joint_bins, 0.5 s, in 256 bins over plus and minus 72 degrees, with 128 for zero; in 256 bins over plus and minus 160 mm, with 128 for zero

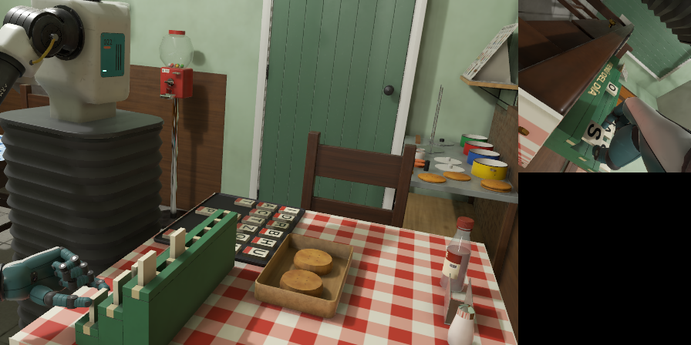R joints -5 43 53 -29 75 -33, 428 -446 77, 99 13 -2, -13 99 -1, 19, tips 15 22 124, 15 67 125, 7 45 63, -10 43 56, -22 42 51. Torso joints 340. Base. Camera 916 -933 498, -38 88 -29, 90 42 7

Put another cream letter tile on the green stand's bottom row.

124 130 132 131 126 128 66 127 109 132 127 145 132 128 128 128 128 128 128 128 128 128 128 128 128 128
